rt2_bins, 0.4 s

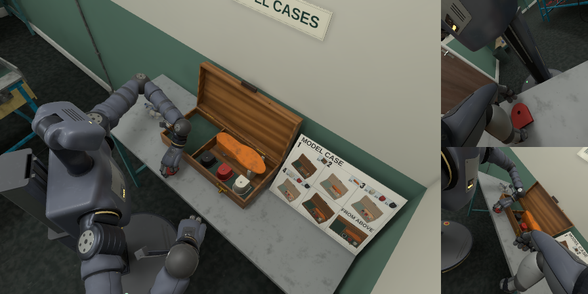R 310 -280 271, 0 0 -100, 34 94 0, 76, tips 15 1 125, 21 92 126, 4 93 126, -12 93 122, -27 92 108. L 310 149 25, 0 0 -100, 76 65 0, 66, tips 15 -6 125, 24 -87 125, 6 -87 125, -10 -40 66, -21 -39 60. Base. Camera 321 -561 1122, 18 56 -81, 95 -30 0

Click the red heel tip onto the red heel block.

0 128 128 128 128 128 128 53 128 128 128 128 128 128 128 128 128 128 128 128 128 128 128 128 128 119 128 128 128 85 128 127 128 128 129 128 128 129 128 128 128 128 128 128 128 128 128 128
